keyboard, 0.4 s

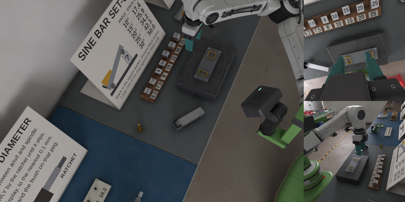R 85 1000 760, 1 100 0, 50 0 87, 52. Camera 1175, -6 89 46, 100 7 0

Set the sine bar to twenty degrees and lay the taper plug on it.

> a50 f44 w60 q2 x8
